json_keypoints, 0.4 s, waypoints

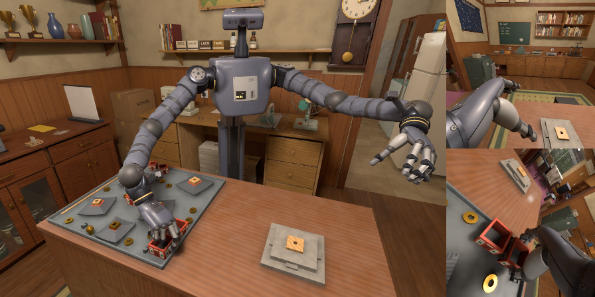R 624 -445 38, 16 -13 -98, 64 77 0, 58, tips 15 11 124, 24 83 125, 6 84 125, -10 41 66, -21 39 60. L 786 145 293, 3 -70 -71, -93 24 -28, 96, tips 15 12 123, 21 -106 124, 4 -106 125, -13 -107 122, -28 -104 102. Base. Camera 1151 -387 580, -88 23 -42, 26 97 -1
{"right": {"points": [604.7, -428.9, 155.4, 599.1, -474.8, 38.1, 648.7, -415.0, 38.0], "thumb": [15.1, 10.7, 124.3], "index": [23.8, 83.1, 125.3], "middle": [6.1, 83.5, 125.2], "ring": [-9.8, 40.5, 65.9], "little": [-21.4, 39.2, 59.7]}, "left": {"points": [782.7, 228.9, 378.5, 732.5, 158.7, 277.0, 840.5, 130.9, 309.1], "thumb": [15.1, 12.0, 123.1], "index": [21.1, -105.7, 124.2], "middle": [4.0, -106.2, 125.3], "ring": [-12.5, -106.9, 121.5], "little": [-28.1, -104.4, 102.2]}, "base": [0.0, 0.0, 0.000]}

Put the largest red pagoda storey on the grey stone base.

{"right": {"points": [604.9, -428.9, 157.1, 604.9, -468.1, 39.8, 643.3, -421.7, 39.8], "thumb": [16.2, 32.7, 121.3], "index": [22.5, 69.8, 124.4], "middle": [6.1, 72.5, 123.2], "ring": [-9.8, 40.3, 61.1], "little": [-20.4, 40.2, 54.5]}, "base": [0.3, 0.0, -0.001]}
